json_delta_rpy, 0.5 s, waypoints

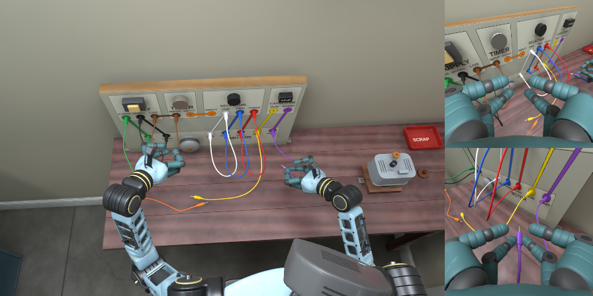R 480 -84 951, 67 59 -45, 65 -76 0, 25, tips 19 -21 109, 19 21 110, -19 12 132, -19 -11 132. L 471 285 1140, 78 -45 -43, -50 -86 -1, 25, tips 19 20 109, 19 -21 109, -19 -17 131, -19 17 131. Base. Camera 29 167 1996, 46 -3 -89, -6 -100 0

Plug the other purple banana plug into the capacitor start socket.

{"right": {"position": {"x": 91.1, "y": -7.3, "z": 96.1}, "rotation": {"roll": -0.1, "pitch": 0.0, "yaw": -34.6}, "grip": 0.23, "thumb": {"thumb_x": 0.0, "thumb_y": -0.4, "thumb_z": -0.3}, "index": {"index_x": 0.0, "index_y": 0.0, "index_z": 0.1}, "middle": {"middle_x": 0.0, "middle_y": -12.9, "middle_z": -5.6}, "ring": {"ring_x": 0.0, "ring_y": 14.2, "ring_z": -6.0}}, "left": {"position": {"x": 0.1, "y": 0.9, "z": -0.3}, "rotation": {"roll": -0.1, "pitch": 0.0, "yaw": 0.0}, "thumb": {"thumb_x": 0.0, "thumb_y": -0.5, "thumb_z": -0.7}, "index": {"index_x": 0.0, "index_y": -0.2, "index_z": 0.1}, "middle": {"middle_x": 0.0, "middle_y": 0.1, "middle_z": 0.0}, "ring": {"ring_x": 0.0, "ring_y": -0.1, "ring_z": 0.1}}, "base": {"forward": 0.1, "left": 0.0, "turn_left": 0.0}}
